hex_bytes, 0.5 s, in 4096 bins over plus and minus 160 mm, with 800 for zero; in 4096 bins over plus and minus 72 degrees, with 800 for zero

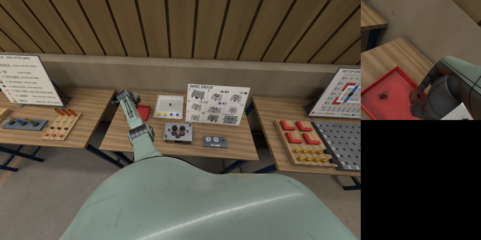R -374 777 663, 1 100 -1, -5 1 100, 19, tips 20 30 148, 20 82 150, 8 54 76, -13 51 67. Base. Head -26 56. Camera 887, 0 83 56, 100 0 0

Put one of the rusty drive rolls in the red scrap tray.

84383A8767FF80D7CFF797EF80380A800800800800800800800800800800800800800800
